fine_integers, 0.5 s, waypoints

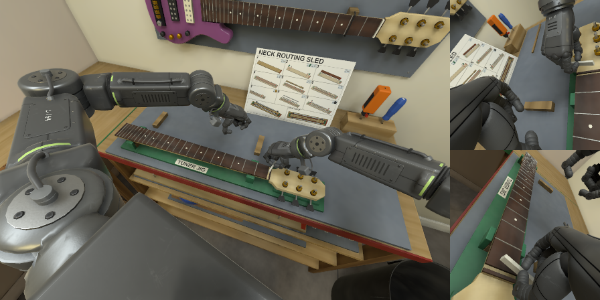R 488 89 101, -1 -1 -100, 5 100 -1, 0, tips 15 32 90, 16 45 92, 5 38 53, -9 36 47, -18 35 43. L 484 241 184, 0 0 -100, -82 57 0, 18, tips 14 -18 90, 14 -61 91, 6 -37 62, -9 -34 55, -18 -33 50. Base. Head 33 52. Camera 117 43 619, 51 34 -79, 55 -84 0
48806,8926,10081,-754,-31298,219,0,1464,3155,8980,1568,4529,9152,530,3779,5316,-881,3558,4710,-1836,3481,4274,48358,24094,18438,14566,-27802,64,1821,1424,-1801,9026,1379,-6077,9137,568,-3687,6199,-851,-3375,5529,-1819,-3323,4971,0,0,0,5826,9092

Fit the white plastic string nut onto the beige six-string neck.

48309,9369,8161,3567,-31280,-11,0,1557,3575,8768,1655,4081,8896,530,3781,5309,-899,3575,4698,-1801,3482,4261,48355,24096,18498,14566,-27800,73,1907,1426,-1796,9027,1363,-6097,9128,569,-3688,6208,-856,-3386,5517,-1797,-3325,4983,2,9,7,5657,9014
